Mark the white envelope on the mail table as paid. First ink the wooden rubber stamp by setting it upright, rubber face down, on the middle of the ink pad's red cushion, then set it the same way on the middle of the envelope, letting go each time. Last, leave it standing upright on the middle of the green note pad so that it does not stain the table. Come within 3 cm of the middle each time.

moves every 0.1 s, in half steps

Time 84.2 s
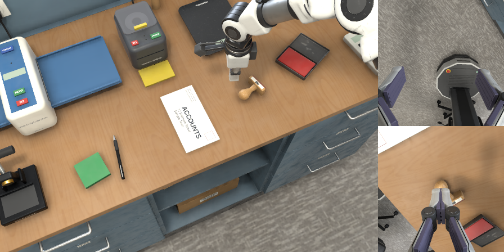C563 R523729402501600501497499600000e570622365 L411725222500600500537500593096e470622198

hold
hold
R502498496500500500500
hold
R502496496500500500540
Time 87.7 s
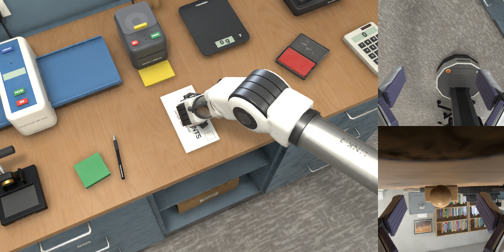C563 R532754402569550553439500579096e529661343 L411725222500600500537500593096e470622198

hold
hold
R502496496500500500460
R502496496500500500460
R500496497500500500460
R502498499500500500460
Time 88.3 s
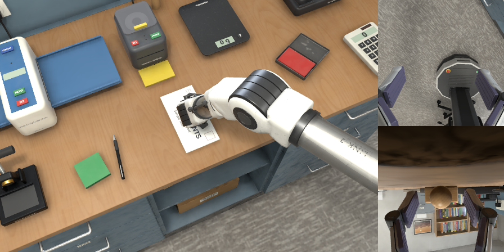C563 R532754402569550553439500579057e529662343 L411725222500600500537500593096e470622198

R503498498500500500460
R502496496500500500460
R500496497501500502490
R500496497501500502490
R503496498500500500490
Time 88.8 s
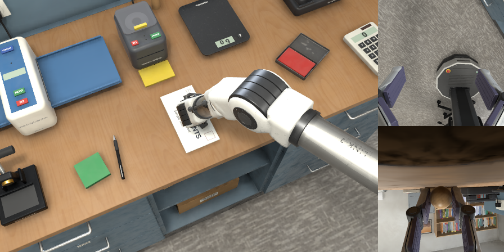C563 R532754402568550553439500579030e529662343 L411725222500600500537500593096e470622198

hold
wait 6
R500498500
hold
hold
hold
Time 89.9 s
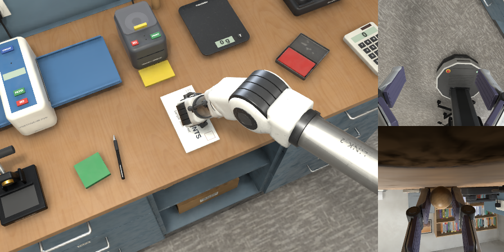C563 R532754403569550553439500579030e529662343 L411725222500600500537500593096e470622198

R502480496498500504500
R500462493496500508500
R497454492487502516500
R494456492481506526500
R489456491476506532500
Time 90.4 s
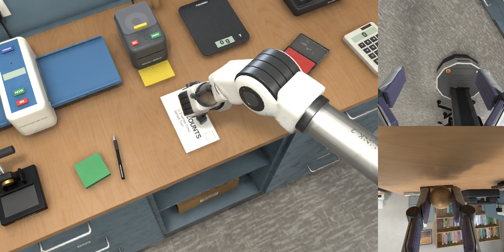C563 R530747402563562548440499580030e532648347 L411725222500600500537500593096e470622198

R486458490476504532500
R482460488476504532500
R479462488477506533500
R474464487477506533500
R471466486477506533500
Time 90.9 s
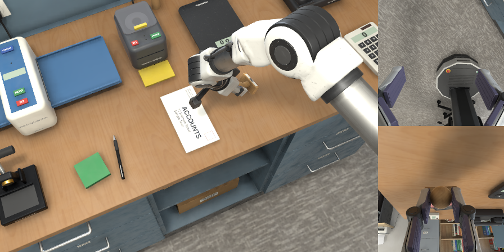C563 R525737399543585530443499582030e543629353 L411725222500600500537500593096e470622198

R468470483477504533500
R467474482479504532500
R463476482477504533500
R460480482478506535500
R460484482478506535500
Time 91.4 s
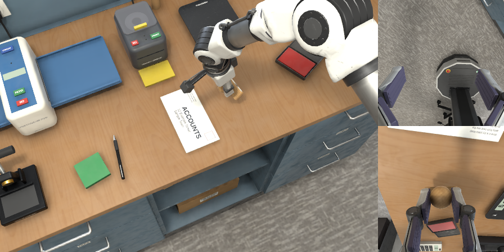C563 R515731395516598510447500585030e553622357 L411725222500600500537500593096e470622198

R460486482478504535500
R457490481479504537500
R459494480479504537500
R459498480479504537500
R459502480479504537500
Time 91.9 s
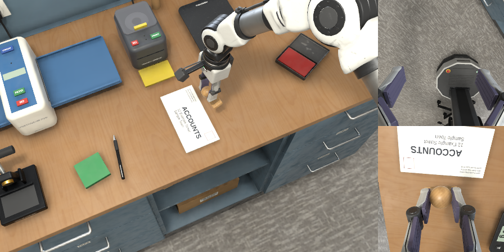C563 R504730391485599492450500586030e559622360 L411725222500600500537500593096e470622198

R460508482481504536500
R463514482481504536500
R467520484483504532500
R472528485485504528500
R483530490493504517500
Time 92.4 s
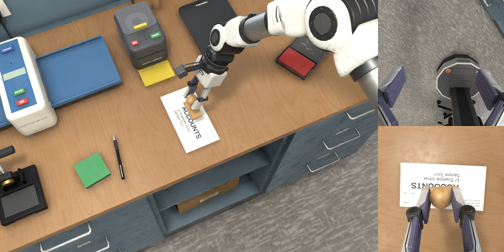C563 R494735387459588478453500588030e558629363 L411725222500600500537500593096e470622198

R491528494
R497516495500500503500
hold
hold
hold
R503500498
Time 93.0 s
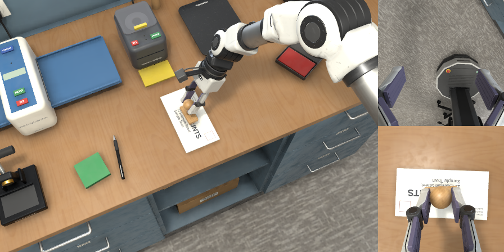C563 R493739386456587477453500588030e556633363 L411725222500600500537500593096e470622198

R506504498
R507506500
R504506499
R503506498
R503506498
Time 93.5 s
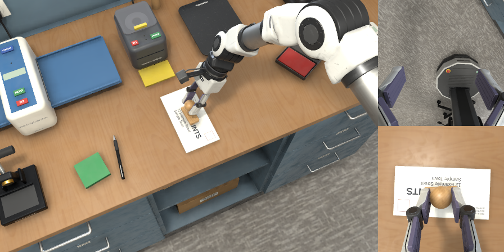C563 R494741387456587477453500588030e556634363 L411725222500600500537500593096e470622198

R503506498
R500504497
R500504497
R502504496
R500496497
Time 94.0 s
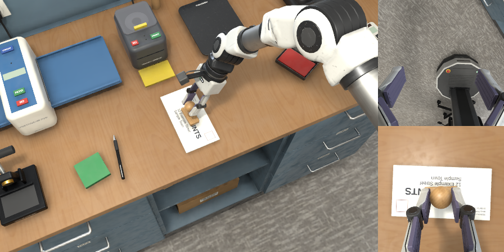C563 R494742387455586477453499588030e556635363 L411725222500600500537500593096e470622198

R502496496
hold
hold
hold
hold
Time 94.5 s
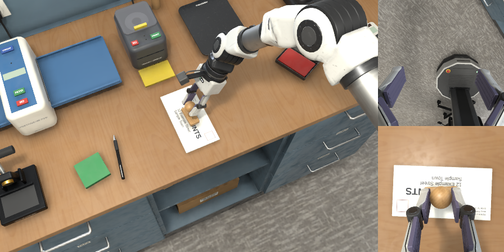C563 R494742387456587477453500588030e556635363 L411725222500600500537500593096e470622198

R502498499500500500540
R502498499500500500540
R500498497500500500540
R502496496500500500540
R502496496500500500528
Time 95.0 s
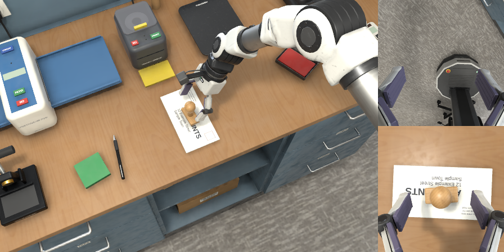C563 R494742387456587476453500588089e556635363 L411725222500600500537500593096e470622198

hold
R500498497500502500500
R498502497500512500500
R494506495502524499500
R493506493502530499500
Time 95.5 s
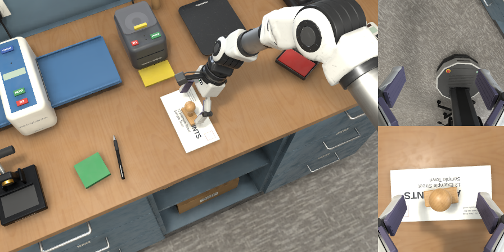C563 R493743386454587482464500593096e555635363 L411725222500600500537500593096e470622198

R491506491501532502500
R491506494501530502500
R492506496500528500500
R497502495500518500500
R499500496
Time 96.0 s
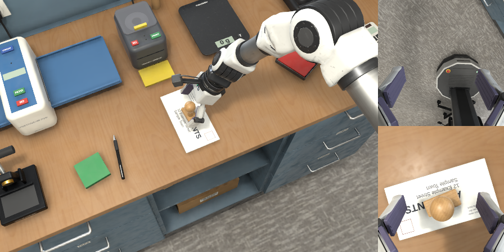C563 R491745386451587492485500599096e554633361 L411725222500600500537500593096e470622198

hold
hold
hold
R502496496500500500460
R502496496500502500460
R502498499500502500460
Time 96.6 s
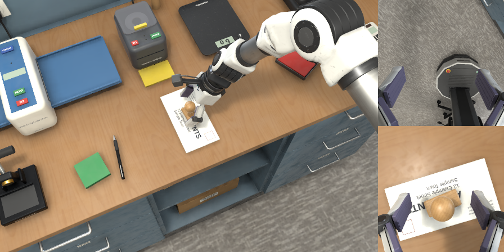C563 R491745386451587493485500599084e554633361 L411725222500600500537500593096e470622198

R502498499500500500460
R502498496500498500460
R502496496501500502460
R502496496501500502468
hold
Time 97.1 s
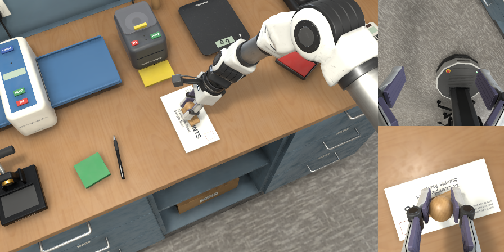C563 R491745386450586493485500599029e554633361 L411725222500600500537500593096e470622198

R500492497
R497478495
R485462489
R465448475
R446446462
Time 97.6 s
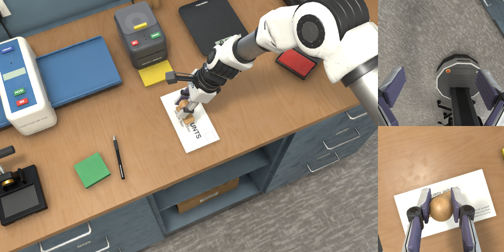C563 R485737383450586493485500599028e553628360 L411725222500600500537500593096e470622198

R428452453500498500500
R419462447500496500500
R413470447
R413476447500498500500
R412482445
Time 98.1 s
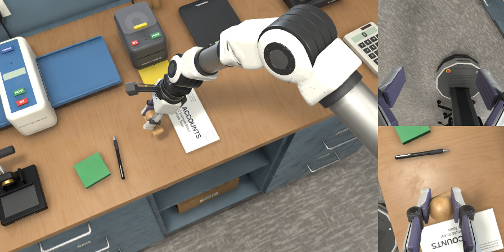C563 R464730370452587492483500599028e538624347 L411725222500600500537500593096e470622198

R413488444500498503500
R411492443500496503500
R411498443
R411502443
R412510445500498503500
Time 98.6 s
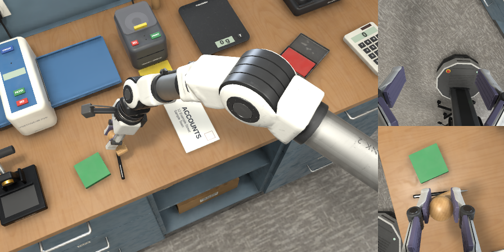C563 R440729355452587491481500598028e523631332 L411725222500600500537500593096e471622198

R413518447
R421526451500498503500
R437534459501498502500
R456538470
R478532483
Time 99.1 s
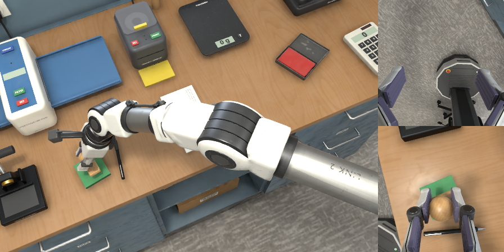C563 R423738345452587490479500598028e514651321 L411725222500600500537500593096e471622198

R495520493
R504506499500500503500
hold
hold
hold
R505498497
